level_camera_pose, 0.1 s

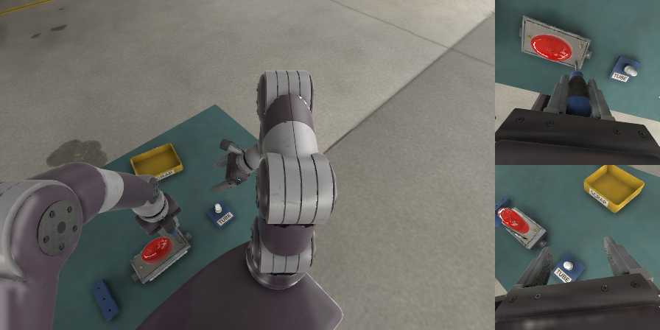R -102 678 429, -73 68 4, 5 -1 100, 85. L -224 665 253, 0 100 3, 66 -2 75, 30. Base. Camera 857, 0 82 58, 100 0 0
R475670357427568504505499600085 L444666313500600503566498575030 B500500500

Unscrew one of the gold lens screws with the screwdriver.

R474670357 L444667313499600502521498598021
